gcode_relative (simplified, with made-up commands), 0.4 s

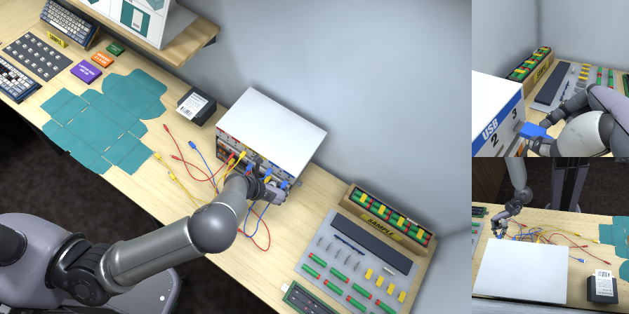R 502 -474 190, 68 -17 -71, -29 -96 -4, 5, tips 13 27 104, 13 51 106, 5 38 53, -8 36 48. Base. Camera 81 -424 1130, 44 12 -89, 36 -93 5

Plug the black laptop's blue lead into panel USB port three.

G91 G1 X0.5 Y-0.8 Z0.3 A0.0 B0.0 C0.0 S0.0
M100 (thumb) 0.4 4.2 -1.6
M100 (index) 0.7 -3.3 -1.5
M100 (middle) 0.1 0.5 0.0
